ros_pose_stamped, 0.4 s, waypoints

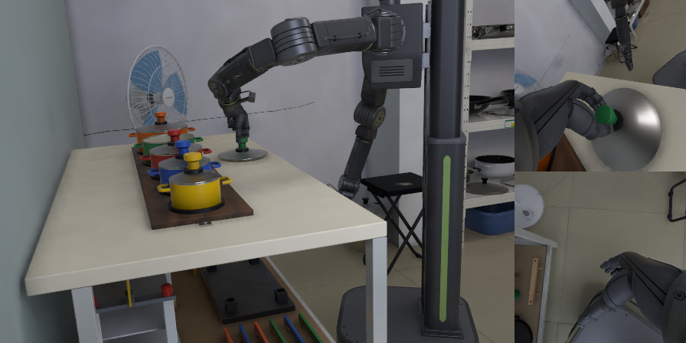R 276 -276 441, 27 72 -63, 10 -68 -73, 81, tips 13 -10 103, 18 89 104, 3 90 105, -11 90 102, -24 88 86. L 481 195 907, 1 2 -100, 1 100 2, 28, tips 13 -18 104, 20 -59 105, 5 -58 105, -9 -36 47, -18 -35 43. Base. Camera 54 1670 1177, 25 -94 -24, -97 -24 -6
right_pose: {position: {x: 0.2756, y: -0.2764, z: 0.4414}, orientation: {x: -0.904, y: 0.010, z: -0.144, w: 0.403}}
right_gripper: {position: 0.0806}
right_thumb: {thumb_x: 0.0125, thumb_y: -0.0104, thumb_z: 0.1033}
right_index: {index_x: 0.0177, index_y: 0.0890, index_z: 0.1043}
right_middle: {middle_x: 0.0033, middle_y: 0.0897, middle_z: 0.1053}
right_ring: {ring_x: -0.0105, ring_y: 0.0899, ring_z: 0.1022}
right_little: {little_x: -0.0237, little_y: 0.0879, little_z: 0.0857}
left_pose: {position: {x: 0.4812, y: 0.1951, z: 0.9067}, orientation: {x: 0.006, y: 1.000, z: 0.009, w: 0.003}}
left_gripper: {position: 0.0278}
left_thumb: {thumb_x: 0.0127, thumb_y: -0.0181, thumb_z: 0.1042}
left_index: {index_x: 0.0202, index_y: -0.0587, index_z: 0.1048}
left_middle: {middle_x: 0.0050, middle_y: -0.0583, middle_z: 0.1046}
left_ring: {ring_x: -0.0086, ring_y: -0.0356, ring_z: 0.0468}
left_little: {little_x: -0.0182, little_y: -0.0350, little_z: 0.0425}
base: {forward: 0.0000, left: 0.0000, turn_left: 0.000}

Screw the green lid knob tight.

right_pose: {position: {x: 0.2759, y: -0.2765, z: 0.4411}, orientation: {x: -0.904, y: 0.010, z: -0.144, w: 0.403}}
right_index: {index_x: 0.0178, index_y: 0.0890, index_z: 0.1043}
right_ring: {ring_x: -0.0106, ring_y: 0.0899, ring_z: 0.1022}
left_pose: {position: {x: 0.4799, y: 0.1958, z: 0.9070}, orientation: {x: 0.285, y: 0.959, z: 0.001, w: 0.000}}
left_gripper: {position: 0.0136}
left_thumb: {thumb_x: 0.0125, thumb_y: -0.0210, thumb_z: 0.1042}
left_index: {index_x: 0.0198, index_y: -0.0578, index_z: 0.1048}
left_middle: {middle_x: 0.0050, middle_y: -0.0573, middle_z: 0.1046}
left_ring: {ring_x: -0.0090, ring_y: -0.0352, ring_z: 0.0471}
left_little: {little_x: -0.0179, little_y: -0.0350, little_z: 0.0425}
base: {forward: 0.0003, left: -0.0003, turn_left: 0.000}
